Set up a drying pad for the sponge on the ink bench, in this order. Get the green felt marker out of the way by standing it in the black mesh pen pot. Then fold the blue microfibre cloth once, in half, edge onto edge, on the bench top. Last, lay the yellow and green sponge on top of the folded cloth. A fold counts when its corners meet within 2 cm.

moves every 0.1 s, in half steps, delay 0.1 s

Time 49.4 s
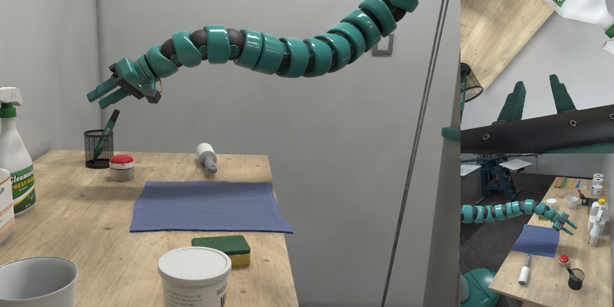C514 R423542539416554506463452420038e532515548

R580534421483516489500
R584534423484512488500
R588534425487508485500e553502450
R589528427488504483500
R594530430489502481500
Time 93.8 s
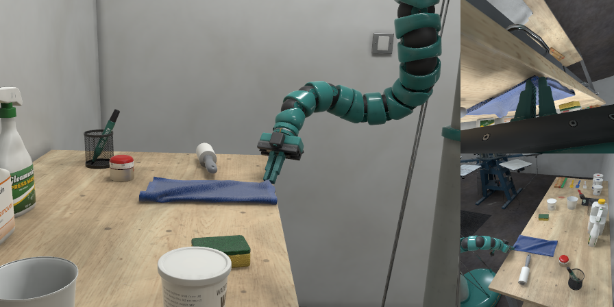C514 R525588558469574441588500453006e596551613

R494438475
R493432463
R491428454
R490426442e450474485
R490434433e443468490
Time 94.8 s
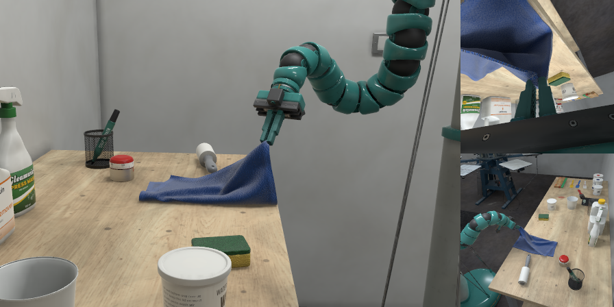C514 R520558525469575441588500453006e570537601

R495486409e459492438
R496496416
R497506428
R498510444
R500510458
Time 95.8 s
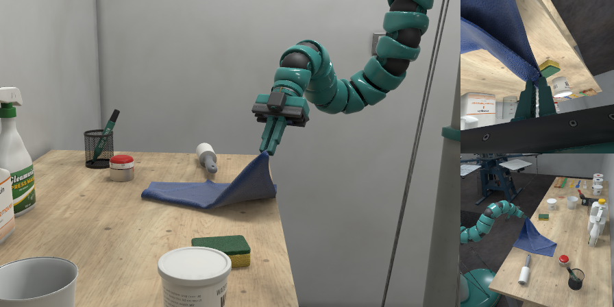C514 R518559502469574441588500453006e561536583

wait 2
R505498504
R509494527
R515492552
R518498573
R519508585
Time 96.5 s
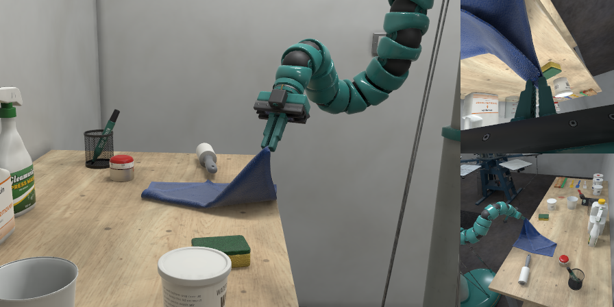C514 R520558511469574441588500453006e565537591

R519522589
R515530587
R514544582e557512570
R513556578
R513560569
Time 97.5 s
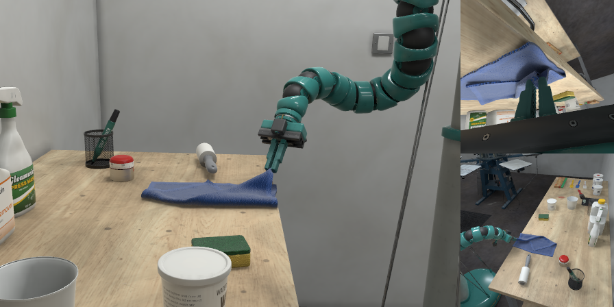C514 R525584547469574440589500454006e589544617

R504538515
R504532511
R504518506
hold
hold
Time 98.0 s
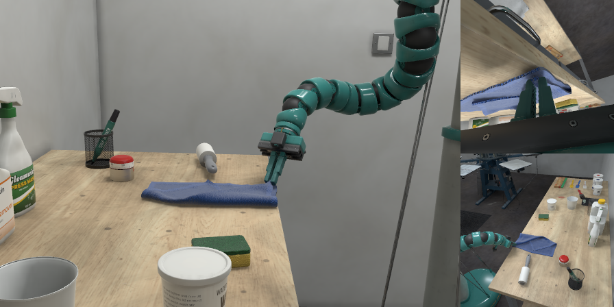C514 R525590549469574441588500453006e592546618

hold
R501500498500500500532
hold
hold
R502498501
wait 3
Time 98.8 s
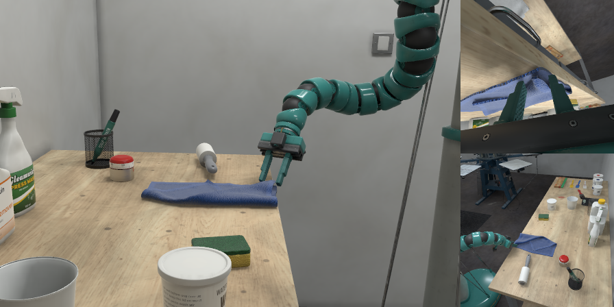C514 R525590549469574441588500453038e591546618

hold
R503484499
R504458502
R501438498504496502500
R497432488511488505500
R489446472524474510500e424456492
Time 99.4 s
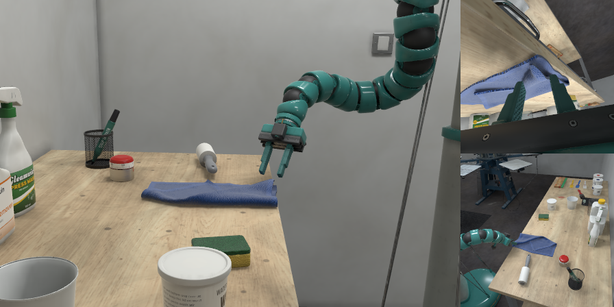C514 R525581549469575442589502455038e588542618

R474468452538458514500
R465488443548448516500
R463492440550448520500
R461492443551450523500
R458494449549456522500
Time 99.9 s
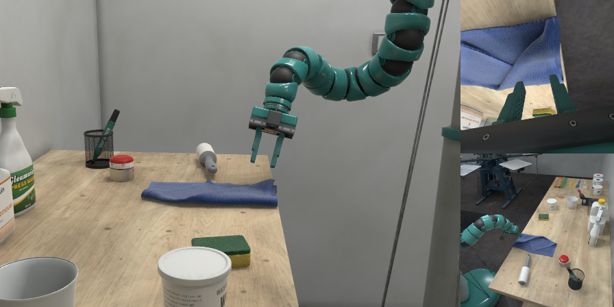C514 R517575536476590462597525499038e559528603

R452498461549464519500e434464402
R439498479548476515500
R428500503545492508500
R425502539530520492500
R428504570512544479500
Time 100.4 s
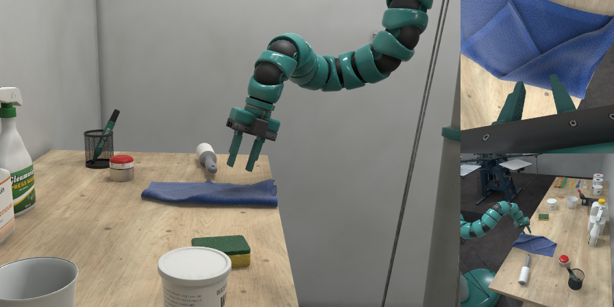C514 R499575532473596498592526529038e544520580

R440506587500554469500
R451504583493552468500
R466504566492542471500
R479502543494530481500
R491500522497516492500
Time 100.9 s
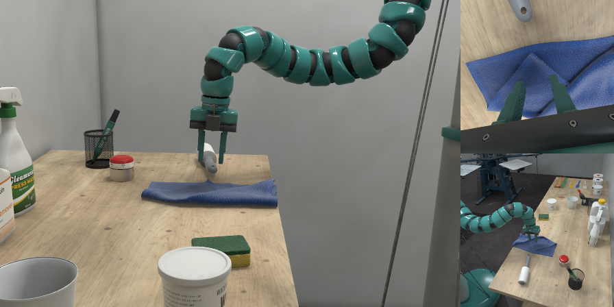C514 R487577548498600501600502492038e533516579

R500500509499506497500
hold
hold
hold
hold
R503518504500502500516
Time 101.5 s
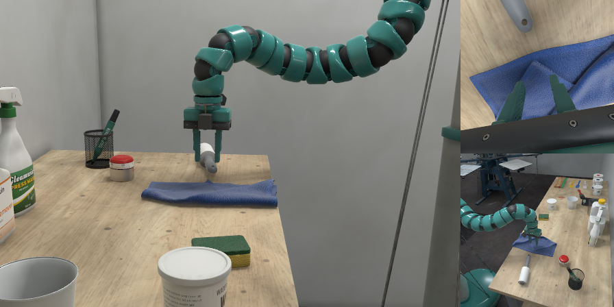C514 R486577550500600500599499488038e532516579

R504540506
R505550504
R504546502501502503500
R504536502
R503528504
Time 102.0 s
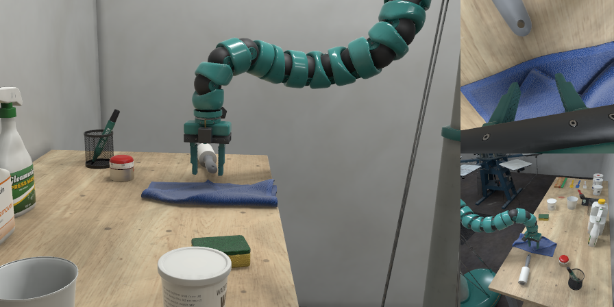C514 R486588551500600500599500486054e534522578

R504524502500500500500
R503522499
R502512496
hold
hold
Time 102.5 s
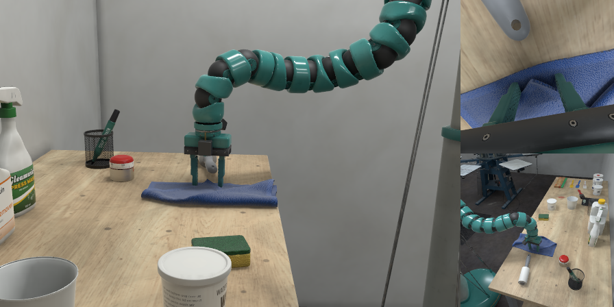C514 R486593551500600500599500486054e535524577

hold
R502500501500500500490
R502500501500500500490
R503498499500500500490
hold
R504500500500500500490
R504500500500500500490
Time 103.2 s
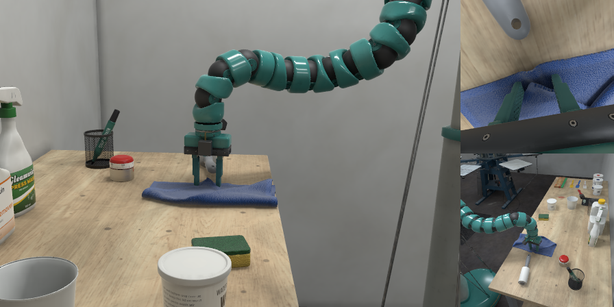C514 R486593551500600500599500486036e535524577

R502498501500500500490
R502498501500500500490
R502498501500500500490
hold
R504500500500500500490
R504500500500500500490
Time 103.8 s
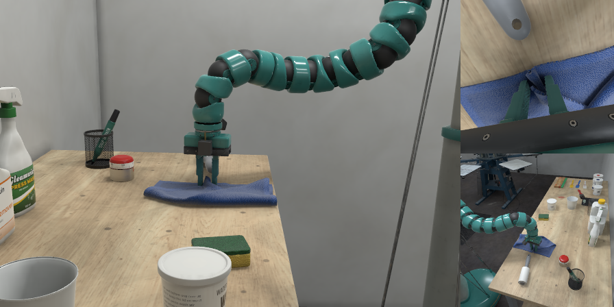C514 R486593551500600500599500486017e535524577

R503498499500500500492
R503498499500500500492
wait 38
R502500501500500500540
R502500501500500500540
R503498499500500500540
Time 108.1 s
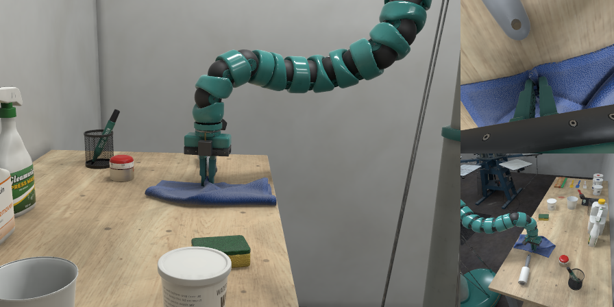C514 R486593551501600500599499486008e535524577

R503498499499500502540
R502500501499500502534
hold
R503498499
hold
hold
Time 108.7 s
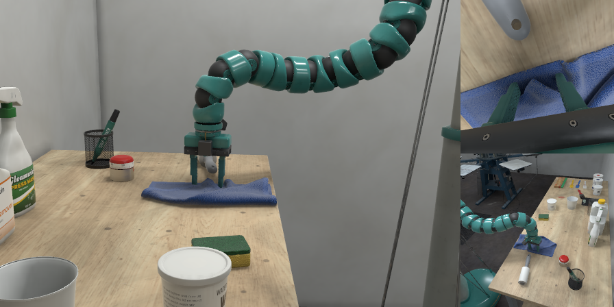C514 R486593551500600500599500486056e535525577

hold
R493498501
R484498501
R479498501
R481498502
R491492505
R499488506
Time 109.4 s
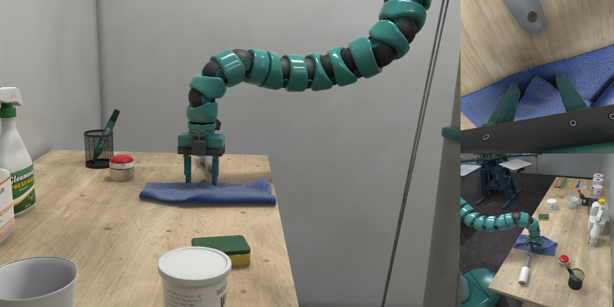C514 R481593551500600499599500486056e532523573

hold
R504496502
hold
hold
R503498499500500500460
R503496499500500500460
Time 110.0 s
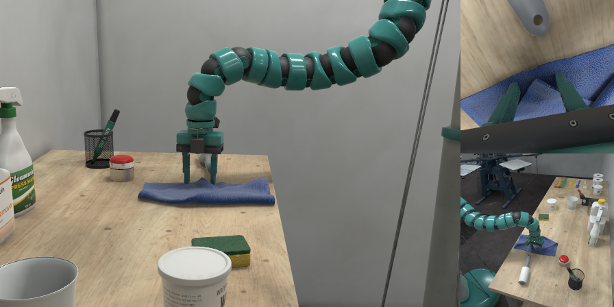C514 R481592552500600500599500486056e532522574

R503496499500500500460
R502498501500500500460
R504498502500500500490
R504498500500500500492
R503498499500500500492
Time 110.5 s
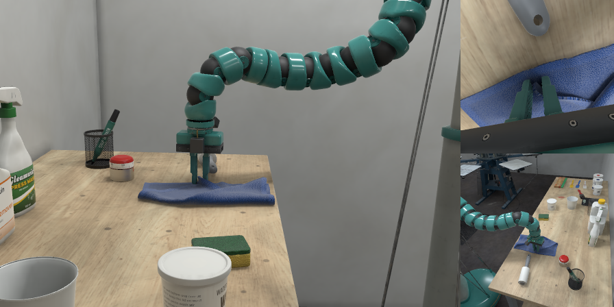C514 R481592552500600500599500486014e532522574

R503498499500500500493
R502498501500500500491
R502498501502500501491
R503496499502500501491
hold
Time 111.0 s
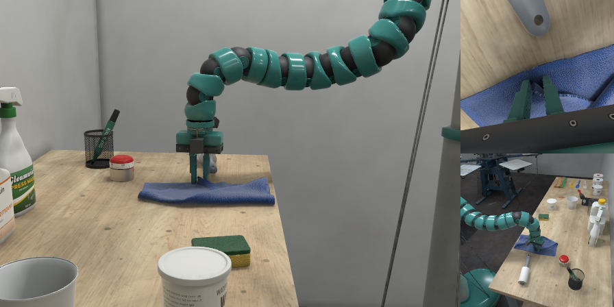C514 R481592552500600500599500486008e532522573

R504498502500500500493
R502498501499500502495
R503498499499500502495
hold
hold
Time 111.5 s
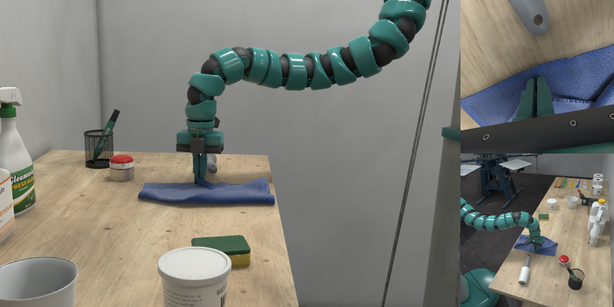C514 R481592552500600500599500486003e532522574

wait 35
R489482499500496500500
R475470497498488504500
R459472493499468511500
R448484493501450516500
R439490488502440519500
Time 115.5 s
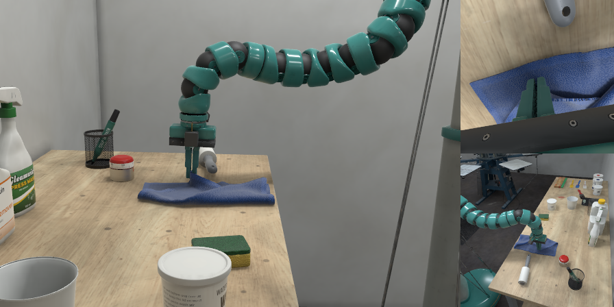C514 R471588551493600499599507513003e529519570

R434494479503436521500
R433494470504438524500
R442498463504444524500
R456498459503454521500
R469498449503464517500
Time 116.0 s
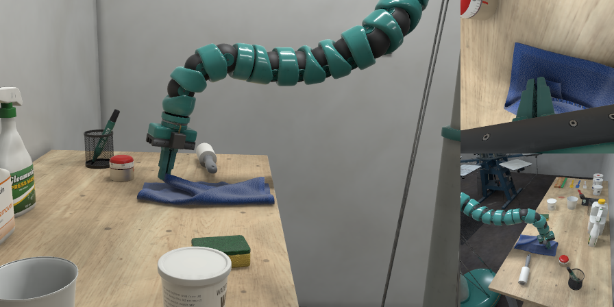C514 R457587542478597494580522556003e525519561

R482500445501472512500
R490502442500478509500
R492502452500484509500
R496500458501488507500
R498496477
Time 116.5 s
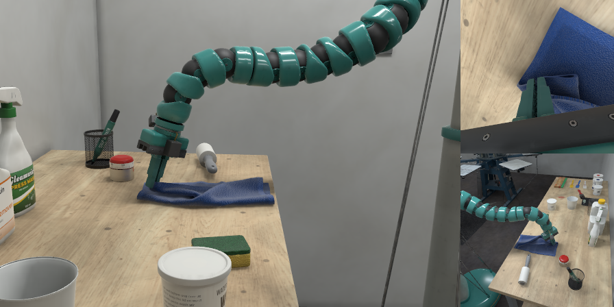C514 R453588529472595490566527570003e524518552

R500496491499498502500
hold
hold
hold
R515480483500492500500
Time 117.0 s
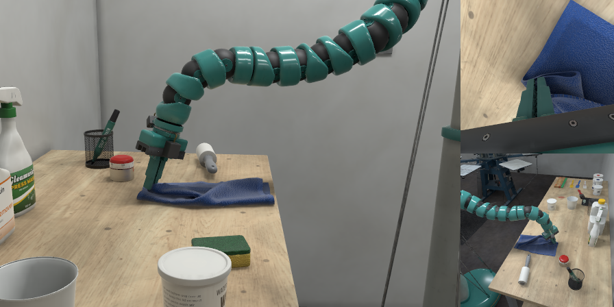C514 R453588528471595490566527570003e524518552

R526464464500486500500
R533460449499484502500
R537468442500482500500
R541482438501482498500
R541488433500482500500
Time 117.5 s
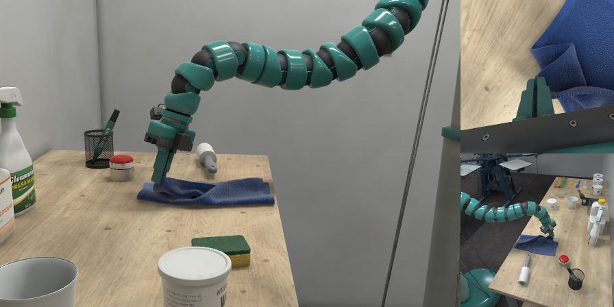C514 R461581515473595486554527579003e529519550

R539496432500482500500
R539504432500480500500
R539510432500480500500
R538516436500480500500
R531514446498482499500
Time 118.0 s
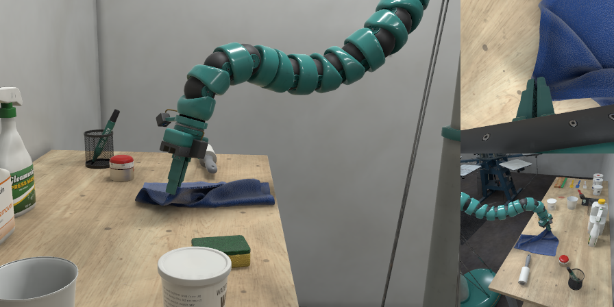C514 R471583498476595481540527588003e533522540

R525512459500486500500
R515506478
R508502493
hold
hold
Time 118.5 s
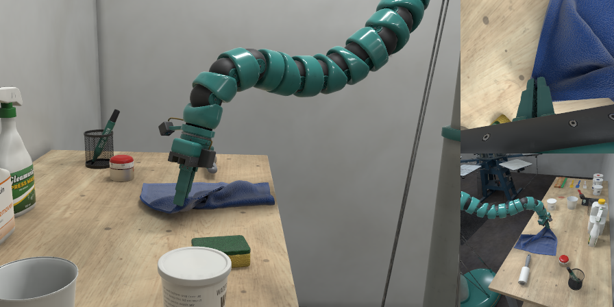C514 R474585492477595480534527590003e535522537

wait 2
R488478512500504500500
R473458524500508500500
R459446538499512502500
R456448550502514501500
R455454560502514501500
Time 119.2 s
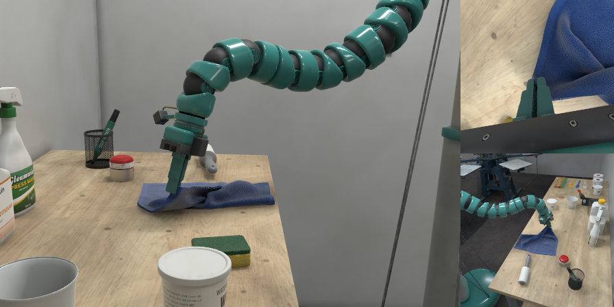C514 R467577498475595481540527587003e530516540

R457462566502516501500
R460474574502516501500e476474531
R464486578502514501500e480478532
R469500583502516501500
R475512583502516501500
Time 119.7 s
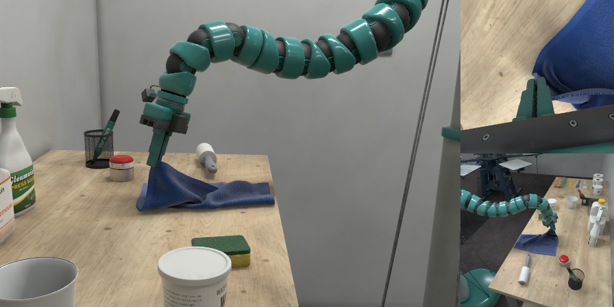C514 R456570517473595486551526582003e524511549

R479526581502514501500
R482536578504514502500
R486540571504512502500
R488540565501510503500
R492538554499510502500
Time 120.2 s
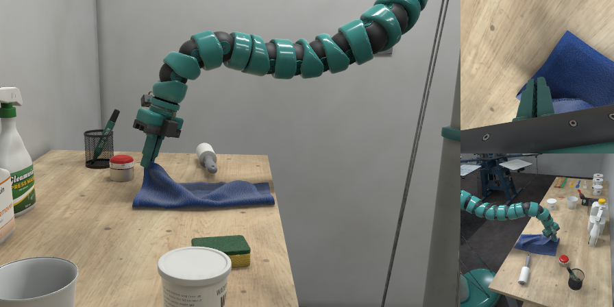C514 R450579537471595492561525575003e522515558

R493534541502508501500
R496530536502506501500
R497528534
R499528535
R501522530500502500500
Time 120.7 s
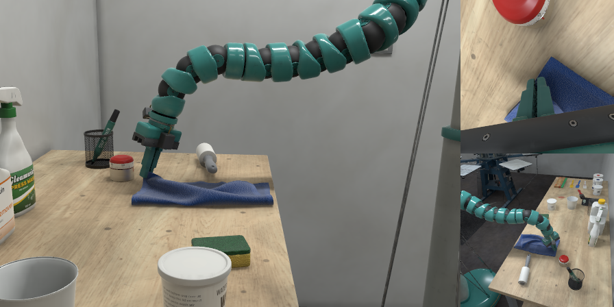C514 R447588548470595493565525572003e521517562

R503512517
hold
R503496499
hold
hold
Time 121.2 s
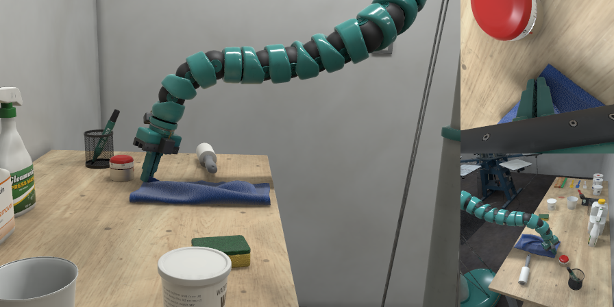C514 R447591551470595494565525571003e521518563

hold
R504480500
R505464503
R505468513
R501484521
R499502520
R501516516
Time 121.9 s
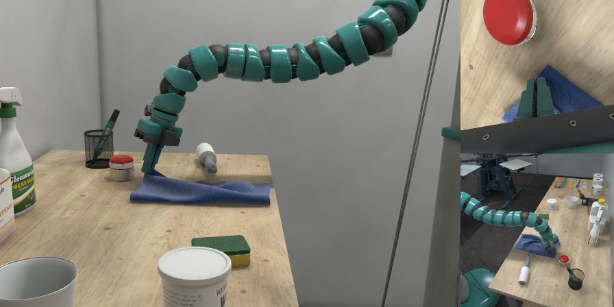C514 R447586554470595494565525571003e521518567

R503520512e496500498
R503518508
R505512504
hold
hold
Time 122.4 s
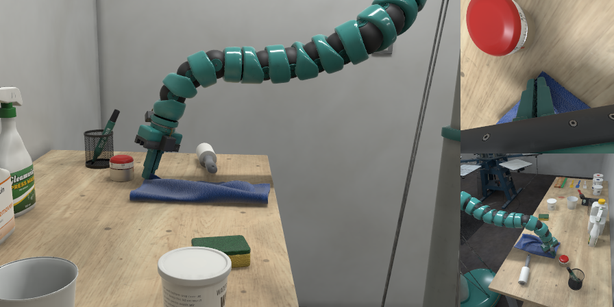C514 R447591556470595494565525571003e521518567

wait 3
R504498502500500500529
hold
R503496499
R503496499
hold
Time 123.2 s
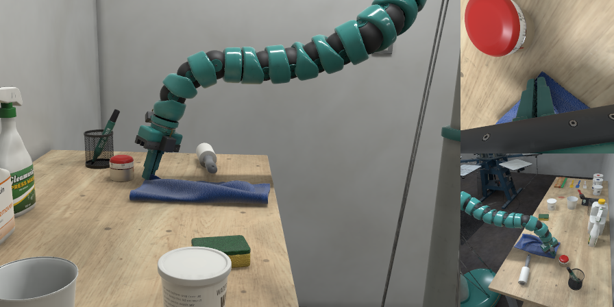C514 R447591556470595494565525571019e521518567

hold
hold
hold
R503484499
R503460499
R506440501500502500500
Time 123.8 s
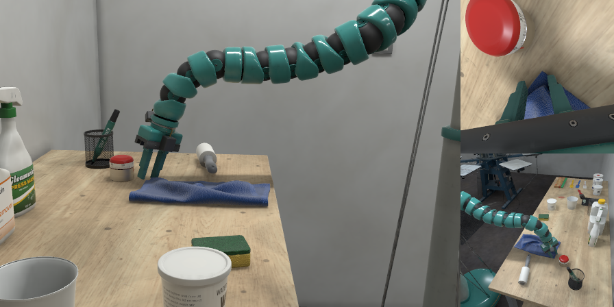C514 R447589556470595494565525571032e522518568

R516432499496504498500
R541446498490514493500
R573472496481526484500
R599492493474534476500
R610500493473536473500
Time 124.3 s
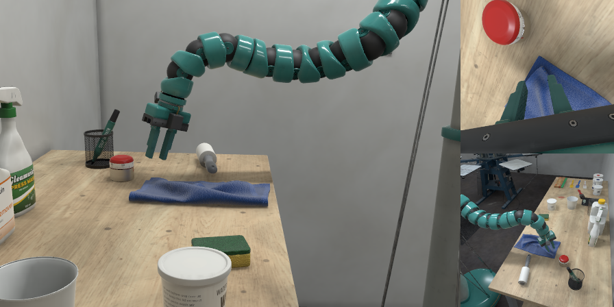C514 R458577556476596489576526559032e528518582

R611500491471538473500
R612500490471538473500
R613500491471538473500e548524575
R610496489470538474500e556514578
R607496490470538474500e558518573
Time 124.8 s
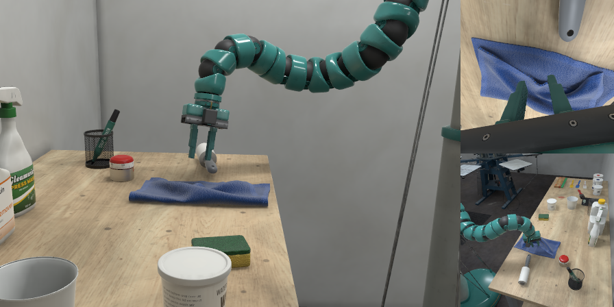C514 R489577553491595469597515520032e541524602

R603496490472536475500
R588498492476530477500
R566496492482522482500
R542496496488514488500
R520498496494506495500
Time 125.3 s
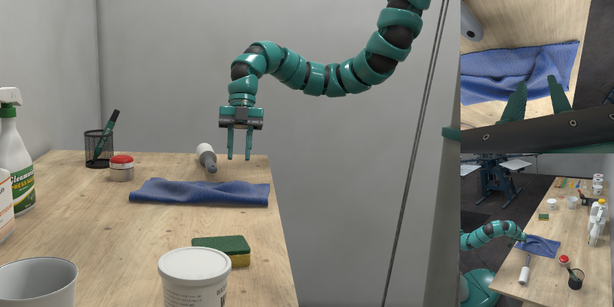C514 R509576552497589454600501495032e554530613

hold
hold
hold
R504518495500498500500
R504538491500494500500
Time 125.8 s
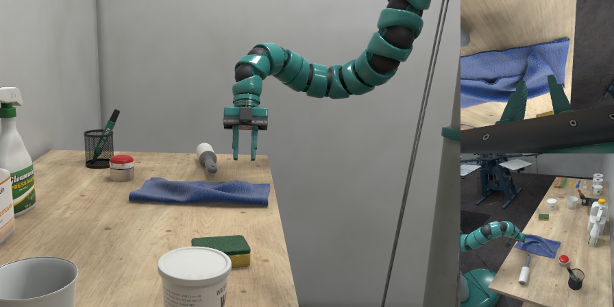C514 R509577551498588453600500495032e554531613

R504548487500494500500
R503546488499494502500
R503538493
R502530496502498501500
R504524497
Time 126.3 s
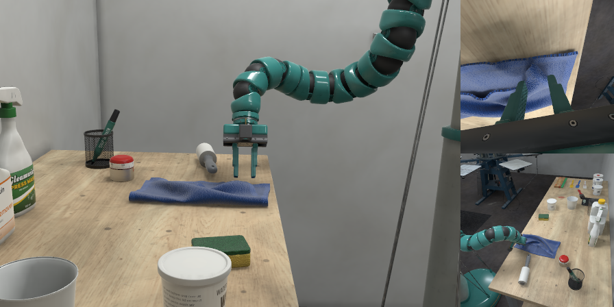C514 R509588549500588452600500499032e556537609

R504520500
R504512502
hold
hold
R503498499
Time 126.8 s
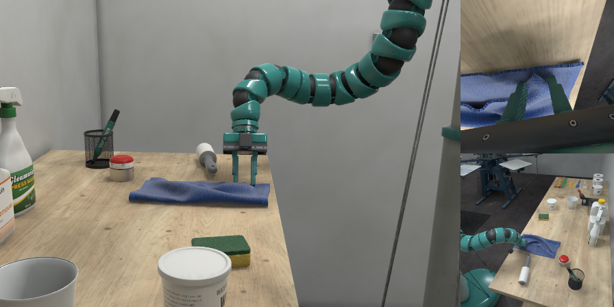C514 R509592549500588453600500500032e556538609

hold
R503498499500500500490
R503498499500500500490
R503498499500500500490
hold
R502498501500500500490
R502498501500500500490
R502498501500500500490
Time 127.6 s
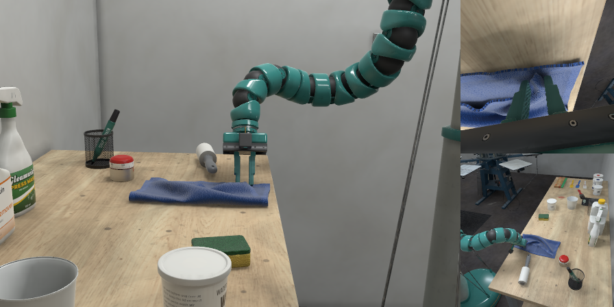C514 R509592549500588453600500500019e556538609

R504498500500500500490
R504498500499500502494
hold
R503498499500500500500
hold
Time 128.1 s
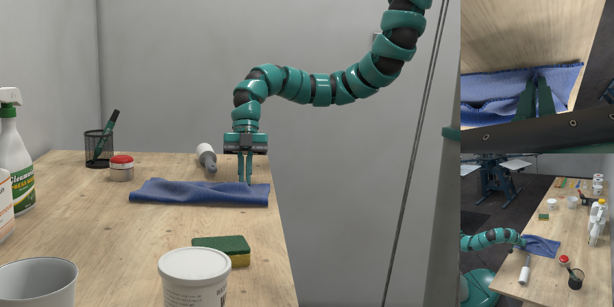C514 R510592549500588453600500500006e556538609

hold
R502500501500500500490
hold
hold
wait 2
R511484501500504500500
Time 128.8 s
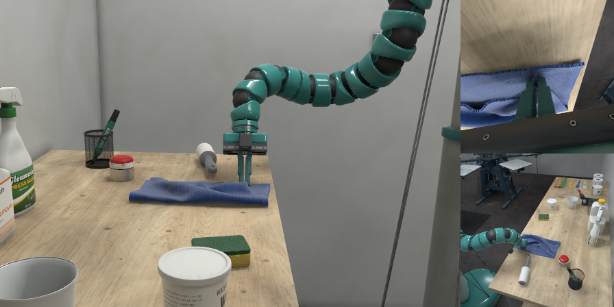C514 R509592549500588453600500500005e556538609

R521474502500510500500
R530474503500512500500
R532482507500514500500e531492524
R535490506500516500500e537494525
R538498505500518500500e541500520
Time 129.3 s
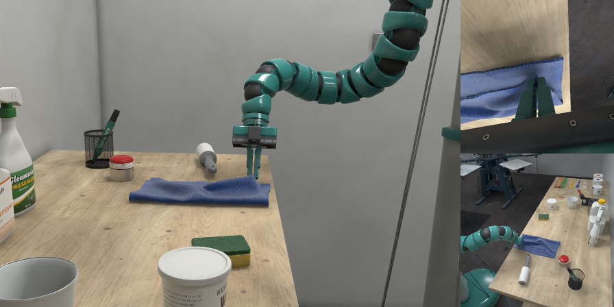C514 R517587550494588454599500486005e563536614

R538506505498518499500e544504519
R538510505498516499500
R531514504500514500500
R523516502500512500500
R515510501
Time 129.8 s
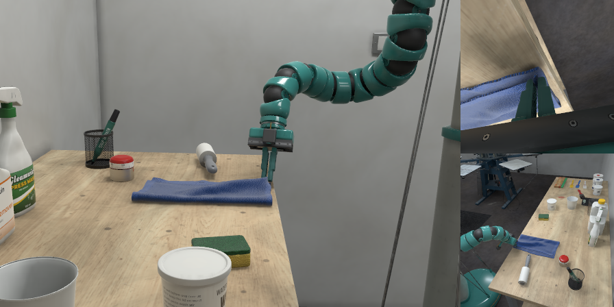C514 R524590551488588455597500474005e573537617

hold
hold
hold
R503498499499500502525
hold
hold
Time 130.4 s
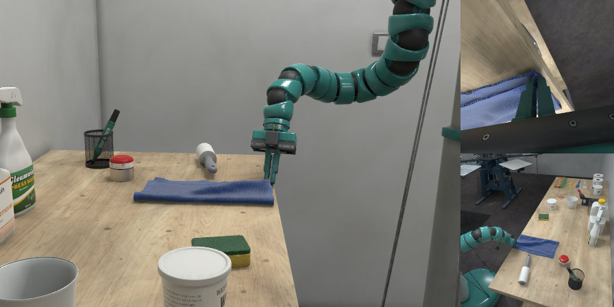C514 R525591552487588454597500474007e575538618

hold
hold
hold
R500486500
R502460501
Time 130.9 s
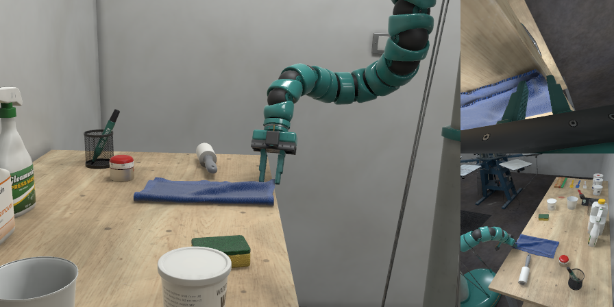C514 R525589552487588454596500474030e574537618

R496440500501506498500
R482434500501514498500
R458448500502530496500
R426474502503554493500
R403492504503570490500
